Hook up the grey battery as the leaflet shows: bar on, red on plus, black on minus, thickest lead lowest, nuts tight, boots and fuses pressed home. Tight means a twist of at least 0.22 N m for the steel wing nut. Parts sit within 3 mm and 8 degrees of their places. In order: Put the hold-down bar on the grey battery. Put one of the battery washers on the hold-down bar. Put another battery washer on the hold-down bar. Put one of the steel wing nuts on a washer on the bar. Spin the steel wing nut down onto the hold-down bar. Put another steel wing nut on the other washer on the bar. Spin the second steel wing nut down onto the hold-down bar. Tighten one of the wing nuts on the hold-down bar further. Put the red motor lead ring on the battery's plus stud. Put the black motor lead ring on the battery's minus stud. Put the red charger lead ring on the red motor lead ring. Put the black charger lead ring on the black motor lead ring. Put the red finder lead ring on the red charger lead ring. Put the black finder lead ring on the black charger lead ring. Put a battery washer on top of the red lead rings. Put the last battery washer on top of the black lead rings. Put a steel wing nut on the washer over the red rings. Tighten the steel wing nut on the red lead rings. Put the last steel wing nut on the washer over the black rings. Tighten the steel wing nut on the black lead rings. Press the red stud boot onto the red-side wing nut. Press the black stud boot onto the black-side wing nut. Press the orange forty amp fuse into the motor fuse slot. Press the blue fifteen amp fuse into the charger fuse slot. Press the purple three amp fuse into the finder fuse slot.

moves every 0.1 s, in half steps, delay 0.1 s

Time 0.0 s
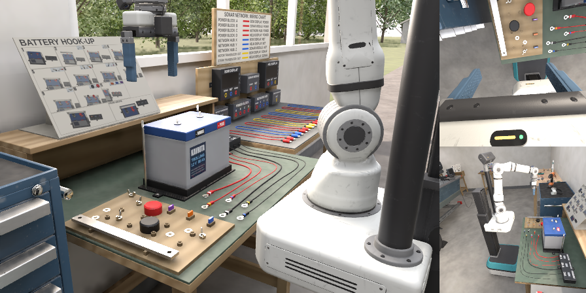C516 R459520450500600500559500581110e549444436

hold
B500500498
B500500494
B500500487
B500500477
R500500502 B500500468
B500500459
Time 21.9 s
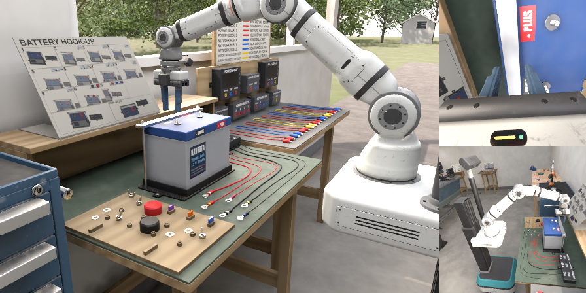C516 R454555553499600500586500449041e535478510

R443454398500474500500
R437476388498472500500
R435494384498472500500
R439522388500470500500
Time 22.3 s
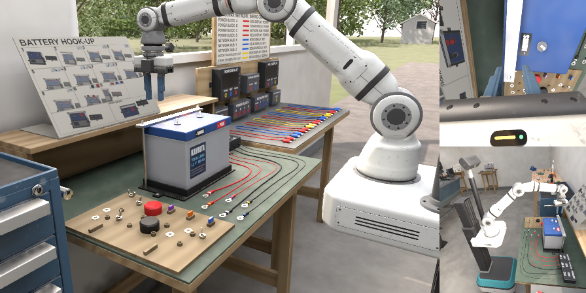C516 R442547531500600500594500466032e529480500

R443546394500468500500
R449572406500470500500
R452590417500472500500
R458602427498474500500
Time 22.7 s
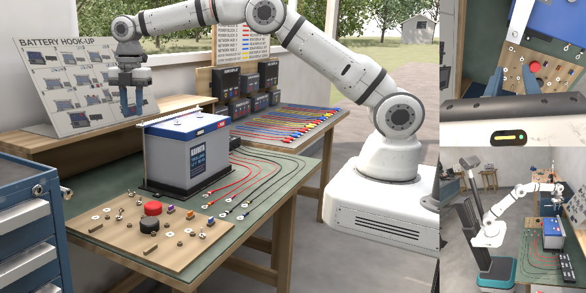C516 R430558510500600500599500489032e519490491

R462608433498476502500
R468612437500476502500
R468610439500476502500
R470604445500476500500
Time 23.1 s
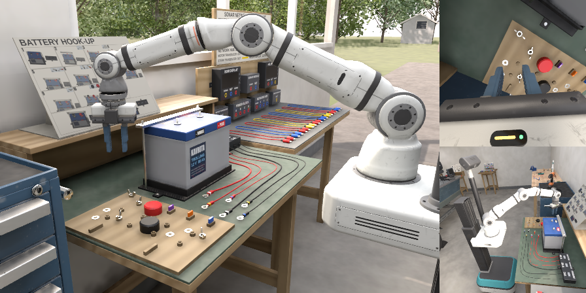C516 R422582495500600500600500507032e511504484

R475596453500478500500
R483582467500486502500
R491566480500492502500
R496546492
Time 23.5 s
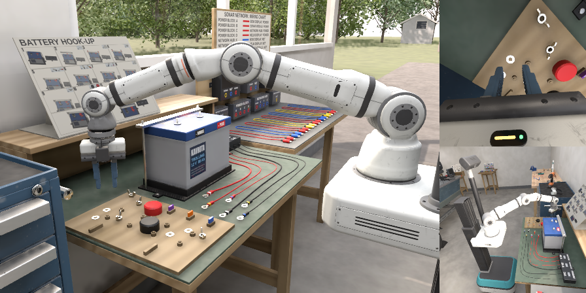C516 R417601486500600500598500521032e506518481

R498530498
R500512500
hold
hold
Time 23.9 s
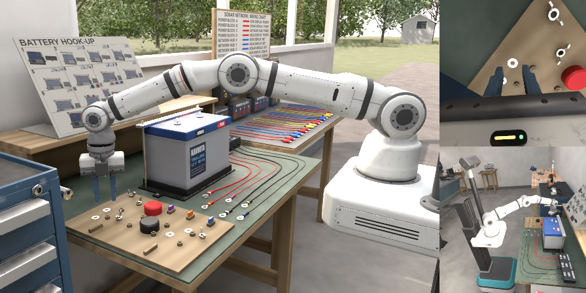C516 R417607485500600500598500521032e505520481

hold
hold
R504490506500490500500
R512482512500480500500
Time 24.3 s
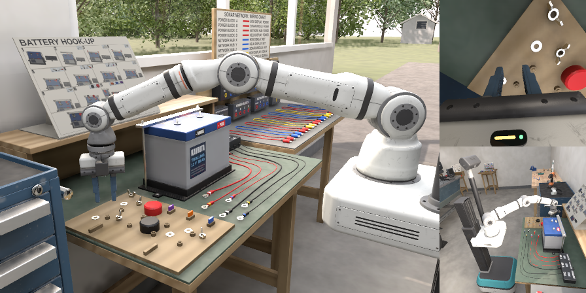C516 R417607486500600500598500522032e506519481

R521476521500474500500
R527478529500468500500
R529484531500460500500
R527490529500458500500
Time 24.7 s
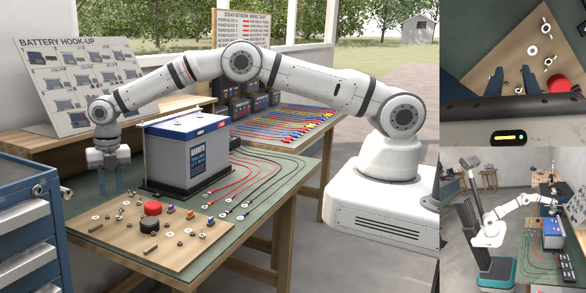C516 R421603491499600500590501543032e509510484

R523504523500468500500
R518518517500482498500
R510526510500492498500
R504524504
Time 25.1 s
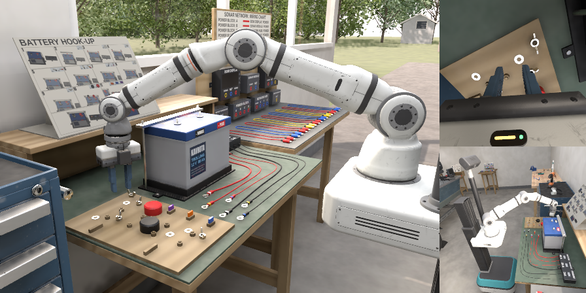C516 R426604495500600500580501560032e510507486

R502514500
hold
hold
hold
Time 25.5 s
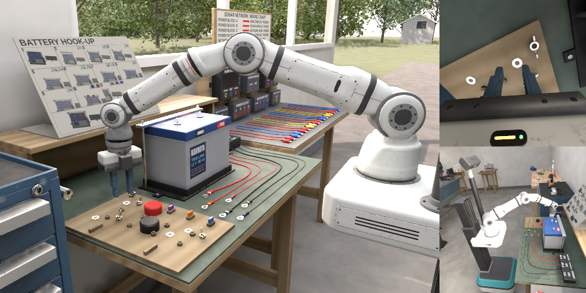C516 R426607495500600500579500561032e509508486

R506506506
R512514512
R510528510
R504536504
R500532500
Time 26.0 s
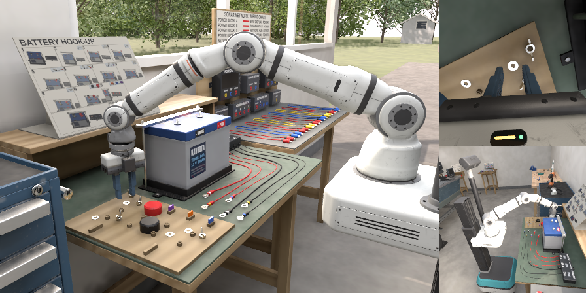C516 R428610497500600500580500561032e509509487

R500518500
hold
R500504500
hold
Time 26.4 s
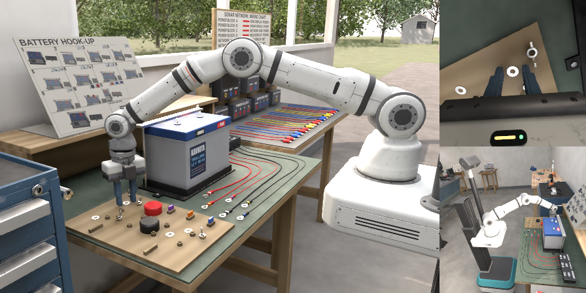C516 R428615497500600500580500561032e508512487

hold
R500504500500500500485
hold
hold
hold
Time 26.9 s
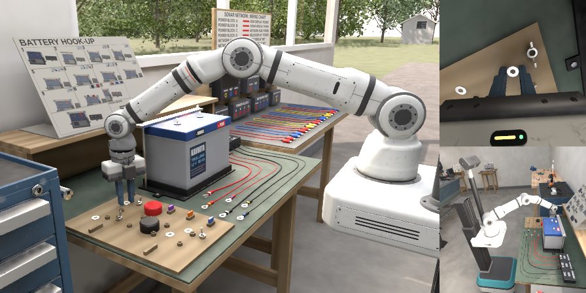C516 R428615497500600500580500561020e508512487

hold
R502504500500500500496
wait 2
R502484500
R502458500
R502416508500494500500
R506386516500490500500
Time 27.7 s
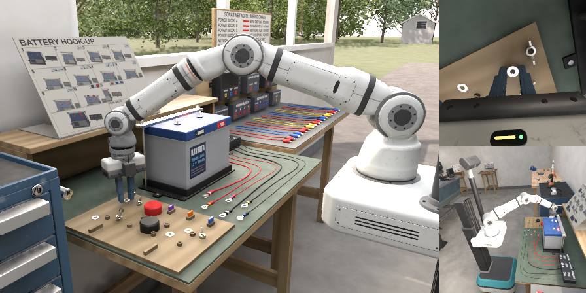C516 R428609497500600500579500561020e511506487

R507370526500486500500
R509368530500482500500
R511372536500482498500
R513374544500484498500
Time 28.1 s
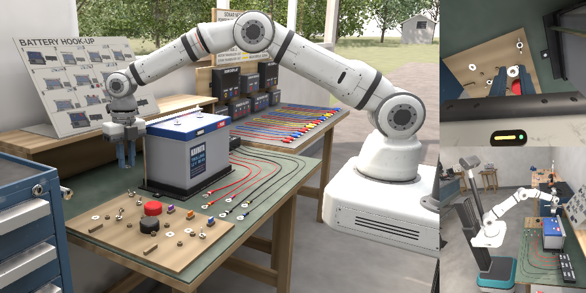C516 R429585502499600500573501569020e516495489

R516382555500482500500
R520392563500480500500
R522420571500480498500
R522452573500482498500
